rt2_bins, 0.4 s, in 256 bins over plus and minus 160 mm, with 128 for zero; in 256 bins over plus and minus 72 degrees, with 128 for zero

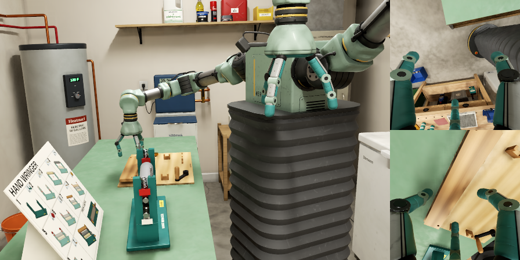R 443 -540 91, 0 0 -100, -94 34 0, 96, tips 0 -56 147, 48 28 147, -48 28 147. L 317 411 427, 0 0 -100, 0 -100 0, 142, tips 0 82 147, 71 -41 147, -71 -41 147. Base. Camera 747 994 539, -36 -91 -22, -93 37 -3

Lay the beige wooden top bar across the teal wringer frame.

0 128 127 120 128 128 128 83 128 128 128 128 128 128 128 128 128 128 128 128 128 128 128 0 128 128 128 128 128 128 128 128 128 128 128 128
